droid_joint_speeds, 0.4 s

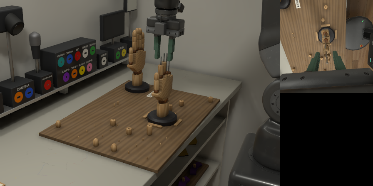R joints 12 21 92 0 66 -98, 462 -149 247, 0 0 -100, -100 7 0, 34. Torso joints 480. Base. Camera 55 940 585, 38 -85 -38, -91 -42 3

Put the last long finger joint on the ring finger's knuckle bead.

[-0.31, -0.11, 0.08, 0.00, 0.03, 0.55, 0.69, 0.000, 0.000, 0.000, 0.000]
